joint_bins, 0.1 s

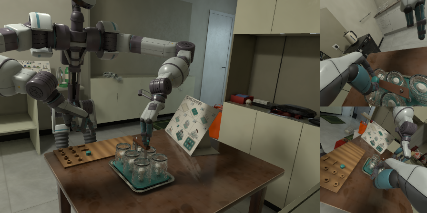R joints 84 55 -88 110 100 -52 -46, 567 -132 195, 0 -1 -100, -1 100 -1, 0, tips 44 96 117, 40 136 150, 7 50 80. L joints 99 52 -108 107 64 -32 23, 681 144 184, 4 -3 -100, -72 69 -5, 9, tips 23 -39 153, 24 -79 155, 9 -56 78. Torso joints 536. Base. Camera 1494 -330 572, -81 53 -24, 53 85 7

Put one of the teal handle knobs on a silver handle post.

128 128 128 128 128 128 128 0 128 128 128 128 128 128 128 128 128 128 128 128 128 128 128 128 29 128 132 128 128 125 128 128 128 129 128 128 128 128
